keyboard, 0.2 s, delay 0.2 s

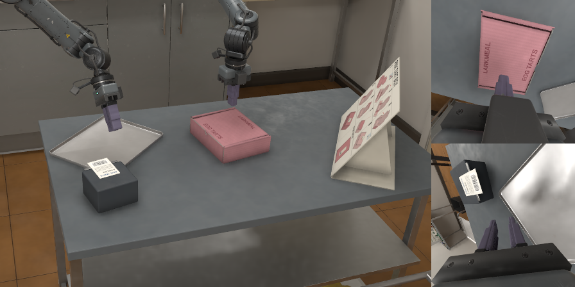R -246 887 1560, 31 82 -49, -43 58 69, 26. L 109 864 1729, 0 100 0, -86 0 -51, 0. Base. Camera 1006, 3 51 86, 100 -6 0

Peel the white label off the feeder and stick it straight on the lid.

R> a15 f11 s28 k7 q1 l5
